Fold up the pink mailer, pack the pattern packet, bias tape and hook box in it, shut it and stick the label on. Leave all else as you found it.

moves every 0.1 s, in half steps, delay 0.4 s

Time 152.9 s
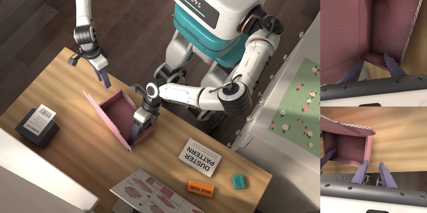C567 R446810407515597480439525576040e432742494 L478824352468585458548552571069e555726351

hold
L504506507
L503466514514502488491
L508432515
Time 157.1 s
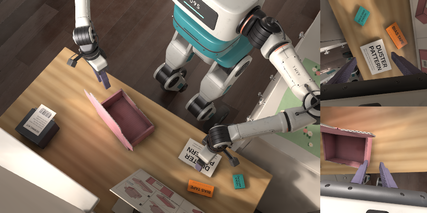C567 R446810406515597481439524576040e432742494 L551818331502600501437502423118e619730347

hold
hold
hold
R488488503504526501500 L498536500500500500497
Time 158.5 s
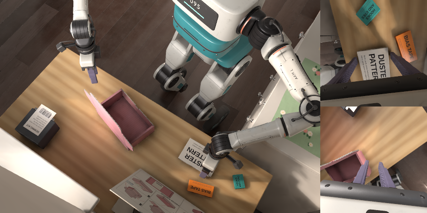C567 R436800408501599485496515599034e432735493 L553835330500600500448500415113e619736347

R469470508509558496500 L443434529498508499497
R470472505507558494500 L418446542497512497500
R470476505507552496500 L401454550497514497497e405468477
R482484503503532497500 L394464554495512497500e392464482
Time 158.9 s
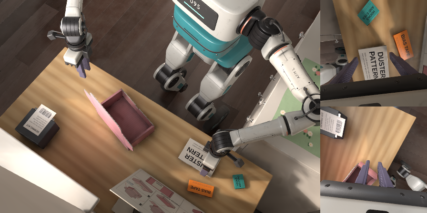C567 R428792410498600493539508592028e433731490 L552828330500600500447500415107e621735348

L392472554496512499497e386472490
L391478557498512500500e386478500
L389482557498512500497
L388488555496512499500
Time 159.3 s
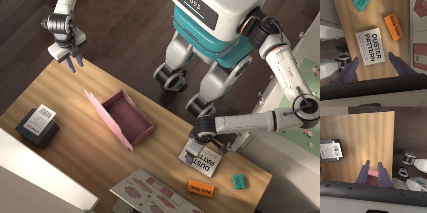C567 R421786411500600500574500567028e435727485 L535815339502600498441499420101e607730344

L389492557496514499497
L391502557496514501500
L396510553496514501497
L412514543496512501500
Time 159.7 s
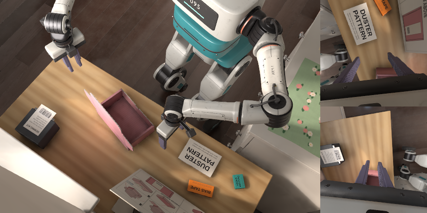C567 R420786411500600500577500564028e435727485 L511810351503600495434498425095e581724343

L432512534496510501497
L463508518
L489502505499502502497
L500500498
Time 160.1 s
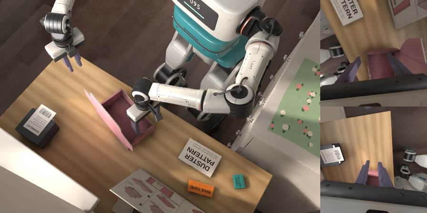C567 R420785411500600500577500564028e435727485 L487810363503600491426497433089e555725351

L500500498500500502497
hold
L502500500500500500497
R500498502 L502500500
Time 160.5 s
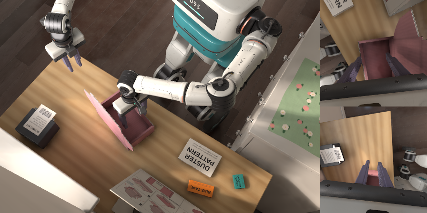C567 R420785411500600500577500564028e435727485 L477812368503599489423495436083e546727356

R503496505 L500500500500500500497
hold
L500500500500500500497
hold
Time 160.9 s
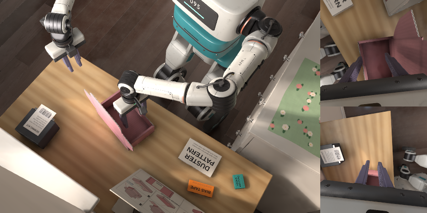C567 R420785411500600500577500564028e435727485 L477812368502599489423495436077e546727356

L500500500500500500497
hold
L500500500500500500497
hold
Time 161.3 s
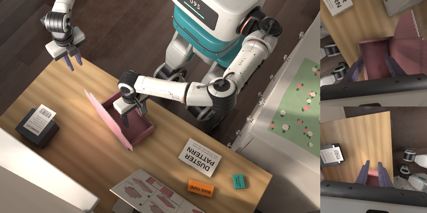C567 R421785412500600500577500564028e435727486 L477812368502599489423495436071e546727356

L500500500500500500497
hold
L500500500500500500497
hold
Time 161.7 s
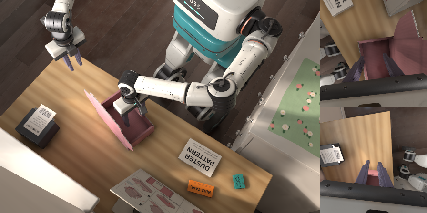C567 R421785412500600500577500564028e435727485 L477812368502599489423495436065e546727356

L500500500500500500497
hold
L500500500500500500497
hold
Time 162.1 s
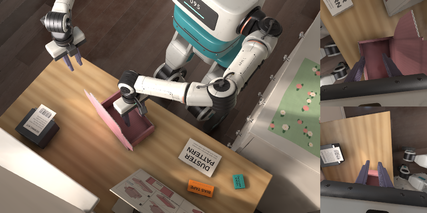C567 R421785412500600500577500564028e435727485 L477812368502599489423495436059e546727356

L500500500500500500497
hold
L500500500500500500497
hold
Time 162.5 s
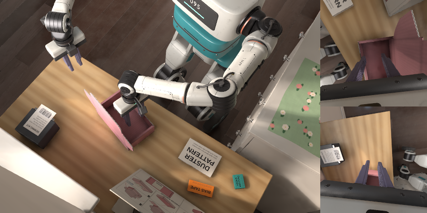C567 R421785412500600500577500564028e435727485 L477812368502599489423495436053e546727356

L500500500500500500497
hold
L500500500500500500497
hold
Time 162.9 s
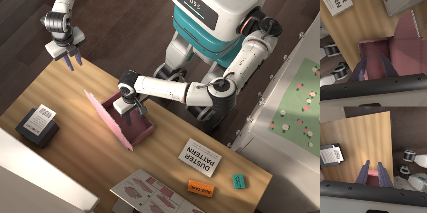C567 R421785412500600500577500564028e435727485 L477812368502599489423495436047e546727356

L500500500500500500497
hold
L500500500500500500497
hold
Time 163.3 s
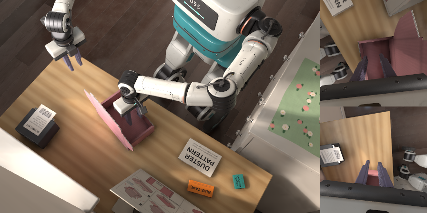C567 R421785412500600500577500564028e435727485 L477812368502599489423495436041e546727356

L500500500500500500497
hold
L500500500500500500497
hold
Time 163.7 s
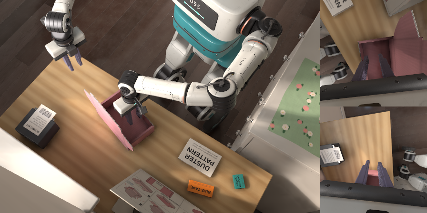C567 R421785412500600500577500564028e435727485 L477812368502599489423495436035e546727356

L500500500500500500497
hold
L500500500500500500497
hold
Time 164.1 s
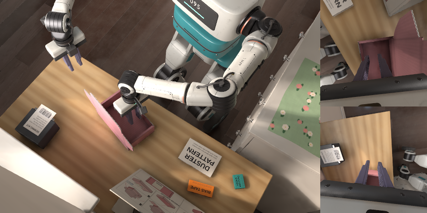C567 R421785412500600500577500564028e435727485 L477812368502599489423495436029e546727356

L500500500500500500497
hold
L500500500500500500497
hold
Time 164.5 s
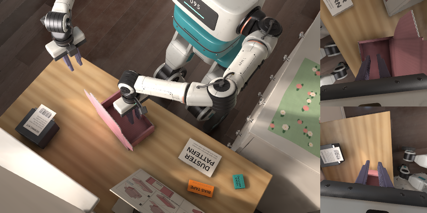C567 R421785412500600500577500564028e435727485 L477812368502599489423495436023e546727356

L500500500500500500497
hold
L500500500500500500497
hold
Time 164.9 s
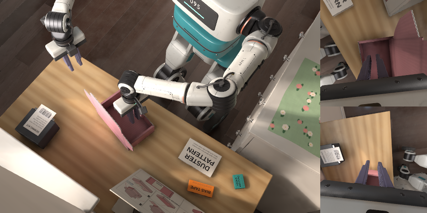C567 R421785412500600500577500564028e435727485 L477812368502599489423495436017e546727356

L500500500500500500497
hold
L500500500500500500540
L524502488500496500540
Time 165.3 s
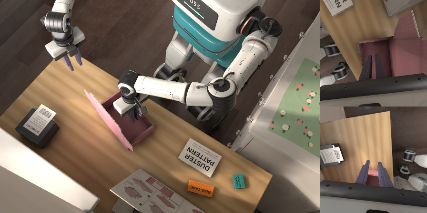C567 R421785412500600500577500564028e435727485 L477812368502599489423495436011e546727356

R500498502 L560506468502492501540e557492465
R502498501502500501500 L590508454504488501540e587490453
R502498500 L605510449504486501540e604496453
L610512447504486501531e611502459
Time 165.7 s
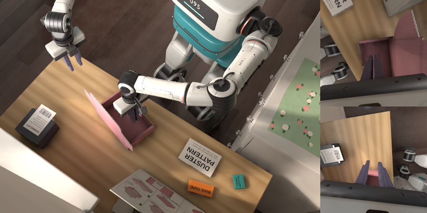C567 R421785412500600500577500564028e435727485 L478812367502599489423495436005e548727355

L610512445504488501534e612504469
L610510445504488501500e615502481
L610510445504488499513
L610510447504488499500
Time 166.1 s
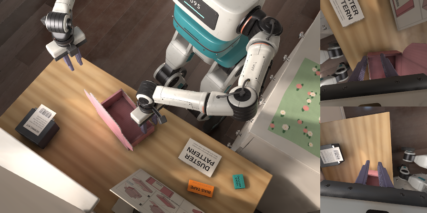C567 R421785412500600501577500564028e435726485 L495813359502600492429495430055e564726347

L610510447504488499512
L608512448504486501500
L604510447504486501508
L593510454504488499500
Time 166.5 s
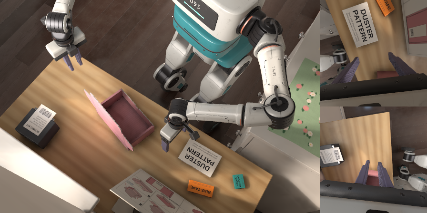C567 R421785412500600501577500564028e435727485 L520816347501600495436497423102e590727342

L577508462502488500500
L549504475502492500500
L520502489
hold
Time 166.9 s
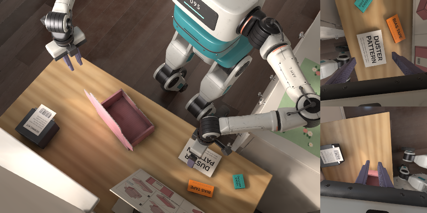C567 R421785412500600501577500564028e435727485 L544818335500600498444499417122e616732346

hold
L498506500500500500497
L492536500500502500500e483498492
L487566499e472500487
